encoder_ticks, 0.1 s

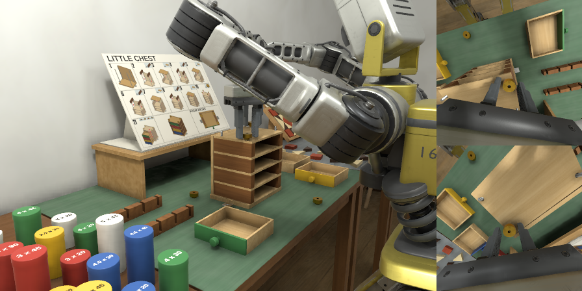R joints 115 28 -96 95 -67 94 -87, 429 -88 200, 0 0 -100, 46 89 0, 35. L joints 127 27 -103 111 122 -84 51, 348 64 199, 0 0 -100, 45 89 0, 35. Torso joints 335. Base. Camera -141 825 383, 59 -77 -23, -79 -61 0
3358,2363,951,3124,1282,3116,1064,35,3490,2358,876,3310,3437,1094,2632,35,335,0,0,2048

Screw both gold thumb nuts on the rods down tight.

3335,2369,982,3130,1261,3130,755,35,3538,2347,823,3310,3471,1132,2924,35,334,0,0,2048
